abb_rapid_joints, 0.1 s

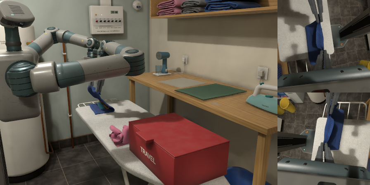R joints 96 14 -82 106 -71 83 4, 461 80 1023, -20 23 -95, 98 0 -21, 5. L joints 125 53 -121 119 -55 73 -34, 463 234 1025, -19 -26 -95, -98 0 20, 4. Torso joints 664. Base. Camera 38 -1261 1369, 44 86 -25, 89 -46 -2
T_ROB_R: MoveAbsJ [95.7,14.5,-82.3,106.2,-71.2,83.3,4.0], vmax, fine, tool0;
T_ROB_R: g_MoveTo 5.4;
T_ROB_L: MoveAbsJ [125.0,53.4,-120.6,119.0,-54.9,72.9,-34.4], vmax, fine, tool0;
T_ROB_L: g_MoveTo 3.6;
Set_torso [663.7];
Set_base [0.0,0.0,0.0];

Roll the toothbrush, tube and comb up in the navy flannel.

T_ROB_R: MoveAbsJ [96.6,14.4,-82.4,103.5,-71.4,84.0,1.4], vmax, fine, tool0;
T_ROB_R: g_MoveTo 7.1;
T_ROB_L: MoveAbsJ [124.8,52.4,-120.0,116.5,-55.2,73.2,-35.6], vmax, fine, tool0;
T_ROB_L: g_MoveTo 1.6;
Set_base [0.0,-0.1,0.0];
